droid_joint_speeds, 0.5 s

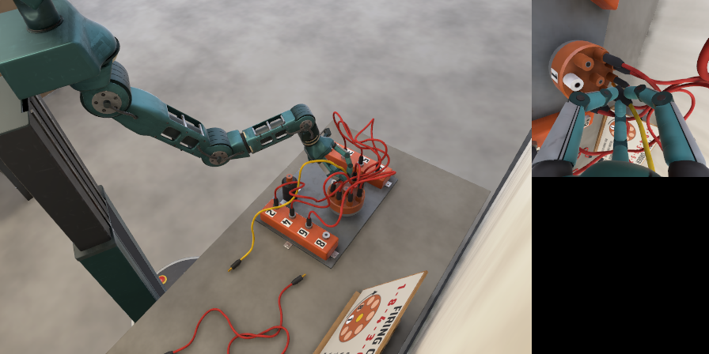R joints 6 31 71 -2 -85 62, 641 -153 177, 44 -65 -62, 8 -66 74, 12, tips 0 -13 152, 13 8 151, -13 8 152. Torso joints 814. Base. Camera 149 -841 1180, 20 61 -77, 91 -40 -8

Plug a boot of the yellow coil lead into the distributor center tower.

[0.00, 0.00, 0.00, 0.00, 0.00, 0.00, 1.00, 0.000, 0.000, 0.000, 0.000, 0.000, 0.000, 0.000, 0.000, 0.000, 0.000, 0.000, 0.000, 0.000]
